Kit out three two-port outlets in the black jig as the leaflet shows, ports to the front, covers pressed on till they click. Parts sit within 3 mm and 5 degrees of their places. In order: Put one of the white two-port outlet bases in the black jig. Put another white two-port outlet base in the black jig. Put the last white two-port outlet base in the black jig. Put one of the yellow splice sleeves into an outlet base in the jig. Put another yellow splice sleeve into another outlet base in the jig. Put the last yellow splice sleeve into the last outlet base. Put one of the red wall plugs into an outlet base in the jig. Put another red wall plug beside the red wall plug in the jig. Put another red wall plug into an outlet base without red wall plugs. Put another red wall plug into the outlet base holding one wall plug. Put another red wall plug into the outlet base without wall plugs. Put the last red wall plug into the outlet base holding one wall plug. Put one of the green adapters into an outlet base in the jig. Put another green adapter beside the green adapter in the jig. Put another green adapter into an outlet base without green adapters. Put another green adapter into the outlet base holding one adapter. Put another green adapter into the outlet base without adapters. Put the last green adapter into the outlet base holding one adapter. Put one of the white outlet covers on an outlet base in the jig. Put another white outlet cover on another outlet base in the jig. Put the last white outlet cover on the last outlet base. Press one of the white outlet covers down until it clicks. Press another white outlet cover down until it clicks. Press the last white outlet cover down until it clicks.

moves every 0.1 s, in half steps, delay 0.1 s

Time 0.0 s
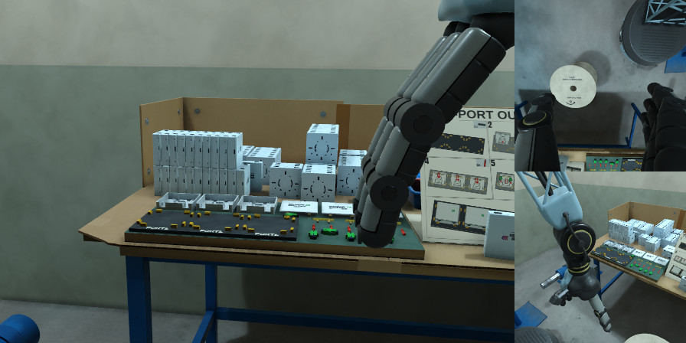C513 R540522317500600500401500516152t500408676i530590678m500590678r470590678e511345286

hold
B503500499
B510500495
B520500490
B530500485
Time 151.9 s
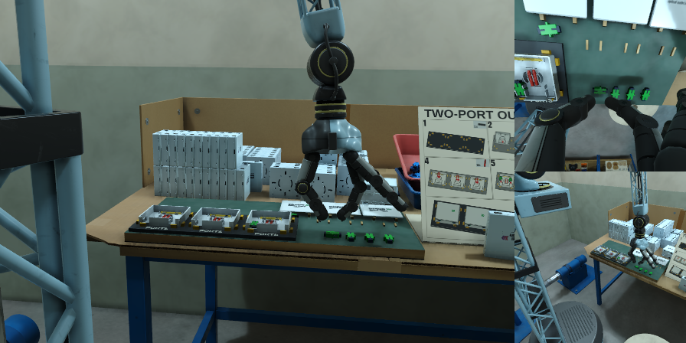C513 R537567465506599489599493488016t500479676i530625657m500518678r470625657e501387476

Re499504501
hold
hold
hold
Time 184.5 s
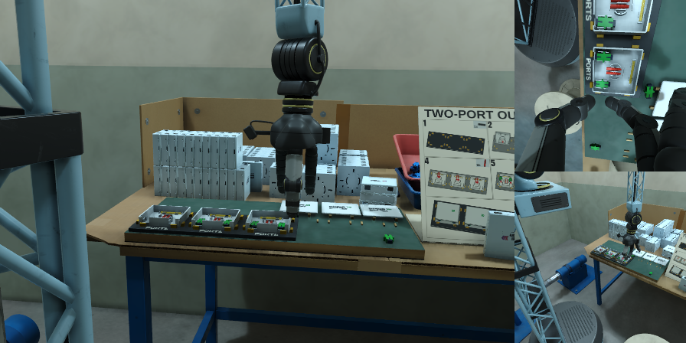C513 R520565468498600491513509599016t500479676i530622659m500519678r470623659e509381470

R600498481507500498500
R600498481507500498500
R599500483
R597502484504500498500
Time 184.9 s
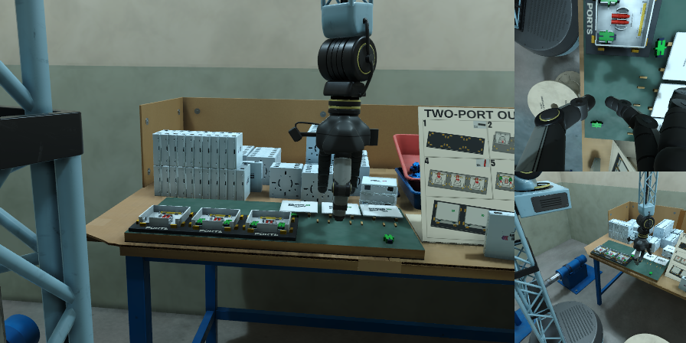C513 R542565464499600495513505599016t500479676i530622659m500519678r470623659e525381458

R592504485507500498500
R576510486
R558516488504500498500
R532516495
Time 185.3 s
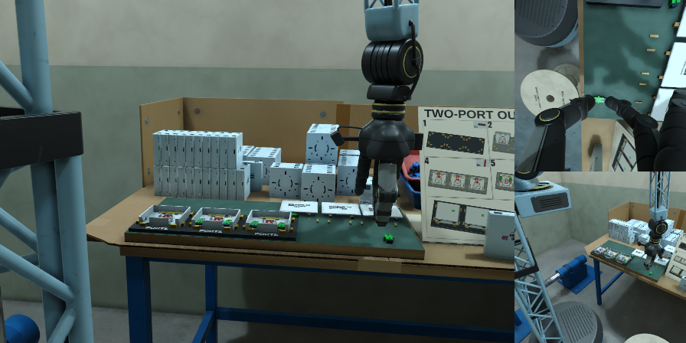C513 R560567460499600499513501599016t500479676i530622659m500519678r470623659e537384446

R513512498
R503506500
hold
hold
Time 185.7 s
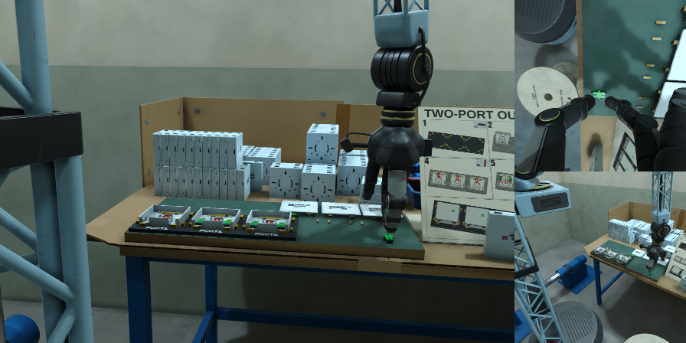C513 R563569460500600499513501599016t500479676i530622659m500519678r470623659e540388443

hold
R500502500t500498500m500502500
R500508500
R500510500
R500510500
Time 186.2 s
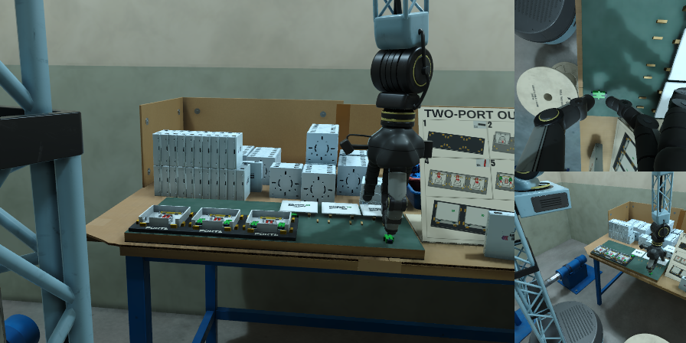C513 R563570460500600499513501599019t500478676i530622659m500520678r470623659e540388443

R500510500
R500512500
R500512500
R500512500
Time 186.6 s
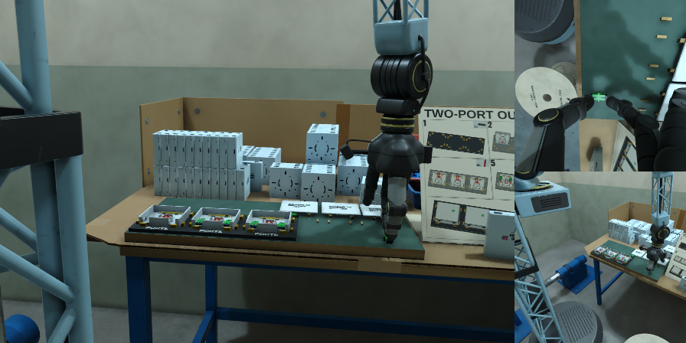C513 R563573460500600499513501599020t500477676i530622659m500521678r470623659e541391444

hold
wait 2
R499500499
Rt500501500i500503498m500498500r500502498
Rt500505500m500495500
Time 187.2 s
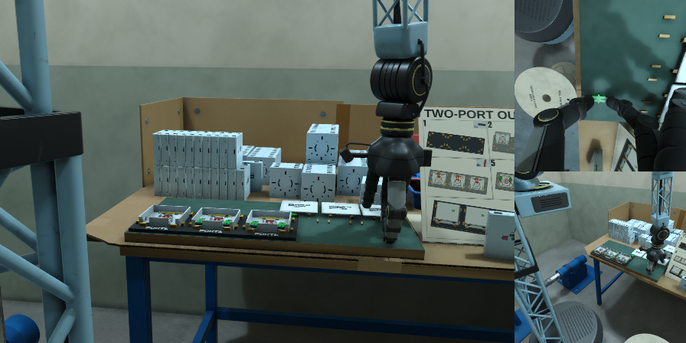C513 R563574460500600499513500599020t500477676i530622659m500521678r470623659e541392444

Rm500494500
Rt500505500m500494500
Rt500505500m500494500
Rt500505500m500494500
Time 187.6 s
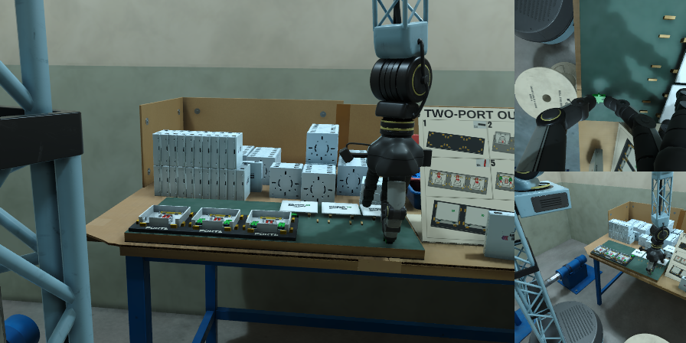C513 R563574460500600500513500599011t500481676i530624657m500516679r470622660e541392444

Rt500503499i500499501m500495498r500502498
Ri500494505r500499500
Ri500493506m500495497r500498501
R500498500i500493506r500498501
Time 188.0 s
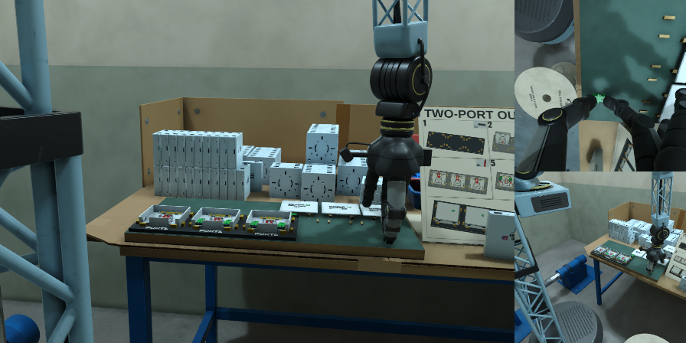C513 R563574460500600500513500599010t500482677i530622659m500515679r470619662e541392444

R500494500i500493505r500501499
R499484501
R497472500i500496503r500504497
R486466503501500501500
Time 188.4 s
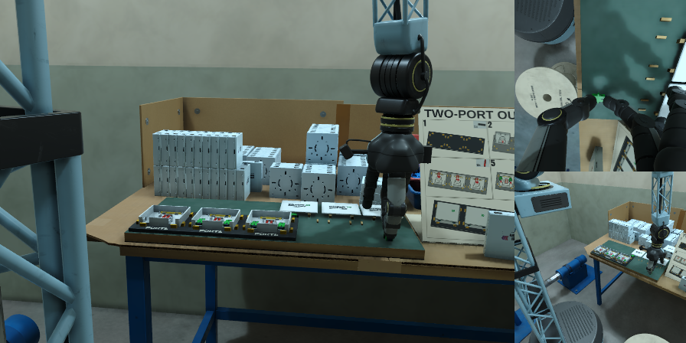C513 R563571460500600500513500599010t500481676i530614665m500515679r470614666e541390444

R470466505500500503500
R445474509497500506500
R424482514496500507500
R407492514496500507500
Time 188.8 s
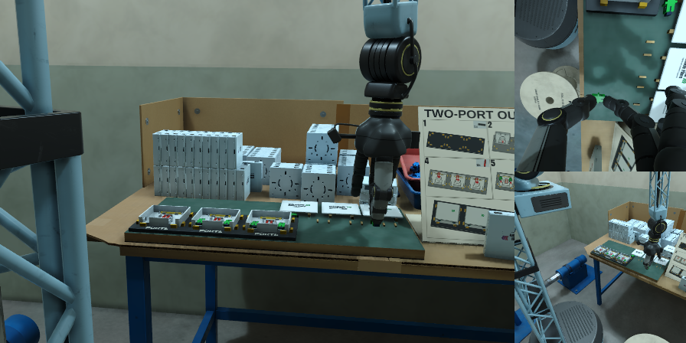C513 R554565462497600499513501599010t500481676i530613666m500515679r470617663e538383445

R403496516497502506500
R400498516497502506500
R400500516496500507500
R400502516495500509500
